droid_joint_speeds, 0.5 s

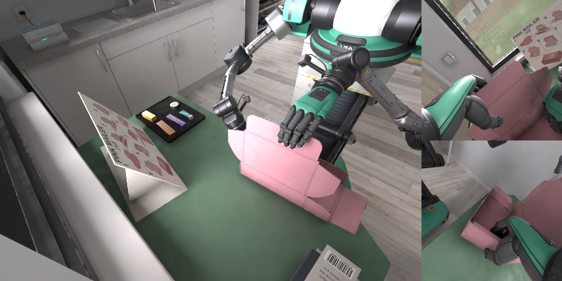R joints 52 35 -51 85 87 -74 -62, 493 -87 26, -2 4 -100, -7 100 4, 25, tips 15 27 124, 21 66 125, 4 68 125, -12 67 122, -28 66 109. L joints 48 22 -42 123 6 -91 44, 532 40 236, 37 -4 -93, -92 10 -37, 60, tips 15 -9 125, 21 -84 125, 4 -84 125, -13 -85 121, -28 -87 110. Torso joints 230. Base. Camera 940 192 643, -46 -53 -71, -69 72 -9

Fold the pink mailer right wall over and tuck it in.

[-0.01, 0.00, -0.01, 0.00, -0.02, 0.02, -0.01, 0.73, 0.001, -0.006, 0.001, 0.000, 0.005, 0.000, 0.000, 0.002, 0.000, 0.000, 0.000, 0.000, 0.000, 0.000, 0.000, 0.00, 0.00, 0.00, 0.00, 0.00, 0.00, 0.00, 0.38, 0.000, 0.000, 0.000, 0.000, 0.000, 0.000, 0.000, 0.000, 0.000, 0.000, 0.000, 0.000, 0.000, 0.000, 0.000, 0.000, 0.000, 0.000, 0.000]
